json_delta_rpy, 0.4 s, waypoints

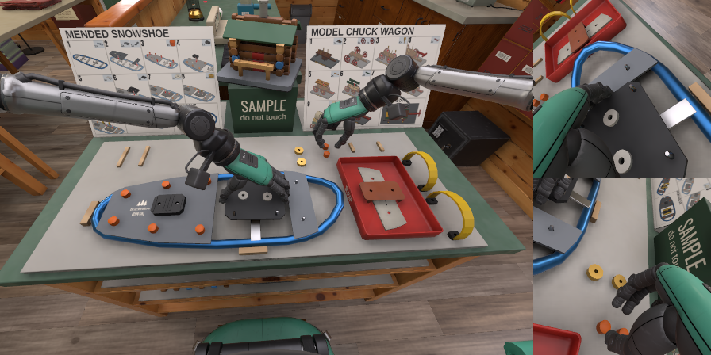R 573 -213 884, 0 -1 -100, 27 96 0, 27, tips 15 26 124, 24 68 125, 6 68 125, -10 40 66, -22 39 59. L 406 5 868, -5 8 -100, 2 100 8, 96, tips 17 23 117, 21 -121 115, 4 -117 119, -12 -119 114, -28 -108 100. Base. Head -3 43. Camera 141 -5 1277, 63 -4 -78, -6 -100 1

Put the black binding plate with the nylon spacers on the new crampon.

{"right": {"position": {"x": 0.1, "y": -0.3, "z": 0.4}, "thumb": {"thumb_x": 0.0, "thumb_y": 0.3, "thumb_z": 0.0}, "index": {"index_x": 0.0, "index_y": 0.1, "index_z": 0.0}, "middle": {"middle_x": 0.0, "middle_y": 0.1, "middle_z": 0.0}, "little": {"little_x": 0.3, "little_y": 0.0, "little_z": 0.1}}, "left": {"position": {"x": -0.4, "y": 0.8, "z": -12.5}, "rotation": {"roll": -0.1, "pitch": -0.1, "yaw": 0.0}, "thumb": {"thumb_x": -1.6, "thumb_y": -13.8, "thumb_z": 5.2}, "index": {"index_x": -0.6, "index_y": 11.9, "index_z": 5.4}, "middle": {"middle_x": 0.6, "middle_y": 6.1, "middle_z": 1.8}, "ring": {"ring_x": 0.2, "ring_y": 2.0, "ring_z": 0.9}, "little": {"little_x": -0.2, "little_y": -0.7, "little_z": -0.1}}, "base": {"forward": 0.0, "left": -0.1, "turn_left": 0.0}}
